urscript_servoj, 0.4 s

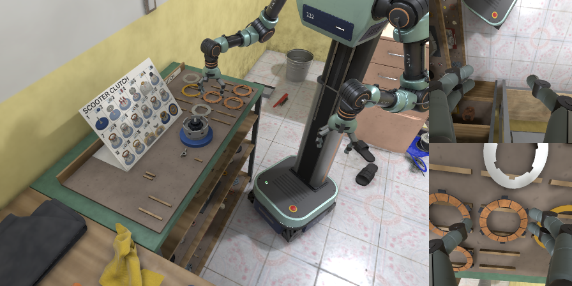R joints -5 26 102 26 -96 58, 392 -361 72, 0 0 -100, 61 -79 0, 83, tips 0 -51 145, 12 49 146, -12 49 146. L joints -20 21 136 21 -112 -43, 289 278 159, 0 -1 -100, -51 86 -1, 78, tips 0 48 145, 12 -47 147, -12 -47 147. Torso joints 891. Base. Camera 1068 651 940, -39 -58 -71, -82 57 -1
servoj([-0.0891, 0.4537, 1.7878, 0.4557, -1.6766, 1.0040]) # right
rq_move(88) # right
set_thumb([0.000, -0.051, 0.145]) # right
set_index([0.012, 0.049, 0.146]) # right
set_middle([-0.012, 0.049, 0.146]) # right
servoj([-0.3577, 0.3603, 2.3694, 0.3694, -1.9592, -0.7585]) # left
rq_move(98) # left
set_thumb([0.000, 0.048, 0.145]) # left
set_index([0.012, -0.047, 0.147]) # left
set_middle([-0.012, -0.047, 0.147]) # left
set_torso([0.891])
set_base([0.000, 0.000, 0.0000])

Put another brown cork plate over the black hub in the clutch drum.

servoj([-0.1164, 0.4812, 1.7676, 0.4716, -1.6273, 1.0341]) # right
set_index([0.012, 0.050, 0.146]) # right
set_middle([-0.012, 0.050, 0.146]) # right
rq_move(96) # left
set_index([0.012, -0.048, 0.147]) # left
set_middle([-0.012, -0.048, 0.147]) # left
set_base([0.000, 0.000, 0.0001])
